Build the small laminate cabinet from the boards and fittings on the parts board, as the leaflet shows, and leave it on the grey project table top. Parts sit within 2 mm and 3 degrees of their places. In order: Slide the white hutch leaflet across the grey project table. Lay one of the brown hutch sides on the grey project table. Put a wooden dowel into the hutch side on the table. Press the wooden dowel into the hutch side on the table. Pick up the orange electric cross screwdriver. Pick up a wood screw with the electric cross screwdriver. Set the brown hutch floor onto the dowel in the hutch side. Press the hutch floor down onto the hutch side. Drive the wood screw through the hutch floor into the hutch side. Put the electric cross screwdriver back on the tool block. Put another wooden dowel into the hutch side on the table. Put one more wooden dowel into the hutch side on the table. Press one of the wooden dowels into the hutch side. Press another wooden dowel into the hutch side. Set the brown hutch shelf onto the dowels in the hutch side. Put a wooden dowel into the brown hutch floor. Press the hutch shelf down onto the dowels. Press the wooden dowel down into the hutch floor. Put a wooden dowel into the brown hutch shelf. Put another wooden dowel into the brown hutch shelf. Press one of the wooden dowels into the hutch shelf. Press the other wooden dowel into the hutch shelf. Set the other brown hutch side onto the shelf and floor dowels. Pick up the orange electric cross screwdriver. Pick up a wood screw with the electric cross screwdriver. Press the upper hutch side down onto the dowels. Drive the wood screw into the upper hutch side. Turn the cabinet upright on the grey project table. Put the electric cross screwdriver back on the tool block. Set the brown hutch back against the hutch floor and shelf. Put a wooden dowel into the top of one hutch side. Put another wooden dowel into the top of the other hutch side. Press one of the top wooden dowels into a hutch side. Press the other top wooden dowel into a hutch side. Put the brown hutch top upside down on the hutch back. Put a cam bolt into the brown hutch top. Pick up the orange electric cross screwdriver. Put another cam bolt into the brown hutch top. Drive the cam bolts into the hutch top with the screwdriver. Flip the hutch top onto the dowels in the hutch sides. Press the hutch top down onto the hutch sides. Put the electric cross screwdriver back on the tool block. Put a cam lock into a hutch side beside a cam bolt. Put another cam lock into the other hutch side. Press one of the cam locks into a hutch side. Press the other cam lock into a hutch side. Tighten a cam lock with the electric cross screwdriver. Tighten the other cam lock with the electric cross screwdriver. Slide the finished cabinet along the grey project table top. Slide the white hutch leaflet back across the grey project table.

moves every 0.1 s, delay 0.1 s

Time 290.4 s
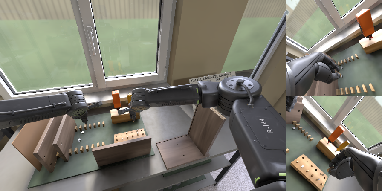C534 R487608362501600500467501594001t512531604i520546605m505544606r492534554l482533549e567548320 L430605353500600501558500419002t513468604i520454606m505454605r492466553l482467548e400541274 E484534

R440482495501482501500 L450461484
R456487496501487501500 L454464486m501500500r500500501l500500501
R476493497500493501500 L460469488
L470476490
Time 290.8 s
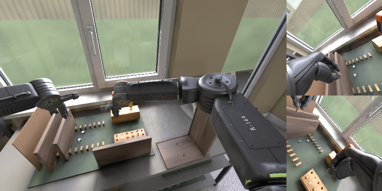C534 R467603361500600500448500586001t512531604i520546605m505544606r492534554l482533549e552547322 L413592349500600501558500419002t513469605i520454606m505454605r492466553l482467548e391536262 E484534

L479482493
L488489495
L493494497
hold
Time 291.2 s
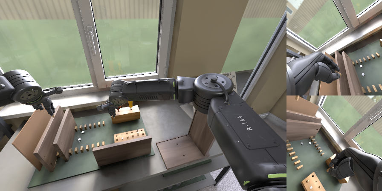C534 R465602361500600500447500584001t512531604i520546605m505544606r492534554l482533549e551547322 L404585346500600500558500419002t513469605i520454606m506454605r492466554l482467549e387535257 E484534

L500498499
hold
R501499499
hold
hold
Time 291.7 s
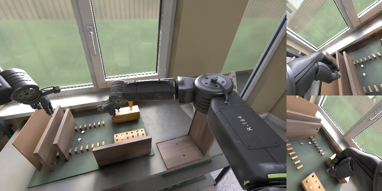C534 R465602361500600500447500585001t512531604i520546605m505544606r492534554l482533549e551547322 L403585346500600500558500419002t513469605i520454606m506454605r492466554l482467549e387535256 E484534

hold
hold
L502499499
L503499499
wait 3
